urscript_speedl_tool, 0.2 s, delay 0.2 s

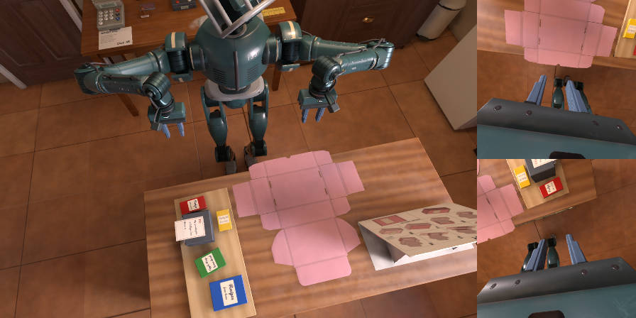R -237 787 434, 2 98 -18, -99 0 -12, 39. L 240 787 488, 1 98 -17, -99 -1 -10, 39. Base. Camera 1984, -2 92 39, 100 2 0

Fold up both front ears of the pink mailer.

speedl(in_tool([0.000, 0.000, 0.000, 0.00, 0.00, 0.00]), a=5) # right
rq_move(165) # right
speedl(in_tool([0.000, 0.000, 0.000, 0.00, 0.00, 0.00]), a=5) # left
rq_move(165) # left
set_base([0.093, 0.162, 0.09])
